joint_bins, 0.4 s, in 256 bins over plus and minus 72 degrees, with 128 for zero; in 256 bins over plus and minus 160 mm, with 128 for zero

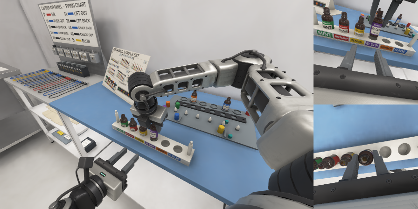R joints 99 51 -101 118 -101 96 129, 414 -244 84, 15 -29 -95, -88 -47 0, 32. L joints 47 28 -86 113 -15 -22 -114, 384 -123 45, 43 -88 -17, -90 -44 0, 41. Torso joints 389. Base. Camera 113 -50 422, 69 -47 -55, -57 -82 0

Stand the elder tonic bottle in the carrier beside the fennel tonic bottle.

126 129 127 128 126 126 127 60 128 128 128 128 128 128 128 95 128 128 128 128
